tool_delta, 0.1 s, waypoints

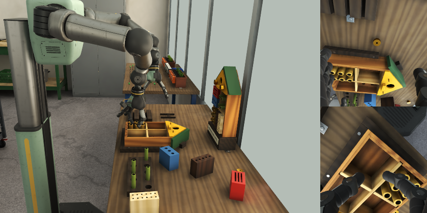R -102 531 1249, -6 100 5, -75 -8 65, 28, tips 0 -24 145, 23 100 131, 0 22 146, -23 97 134. L -17 477 1531, 4 95 -30, 99 0 15, 126, tips 0 75 145, 23 -74 147, 0 -74 147, -23 -74 147. Base. Camera 659, 1 33 94, 100 -4 0

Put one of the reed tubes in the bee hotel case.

R525453496499500496501t500500500i500502498m500499500r500503497 L501500500500501501500t500500500i500501500m500500500r500500500 B500500500
